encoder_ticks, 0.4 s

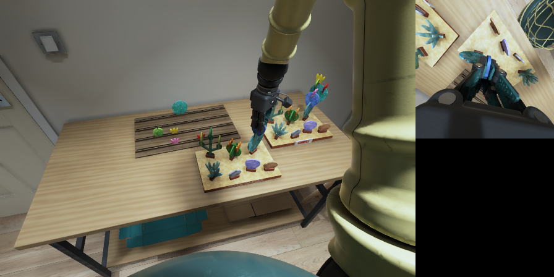R joints 150 3 -19 122 14 -30 125, 596 -392 204, 0 -1 -100, -41 91 -1, 4. Torso joints 651. Base. Camera 127 -26 701, 66 -23 -71, -33 -94 0
3759,2080,1827,3432,2203,1709,3475,4,651,0,0,2048

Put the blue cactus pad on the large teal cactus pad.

3736,2084,1837,3423,2211,1725,3475,0,651,0,0,2048
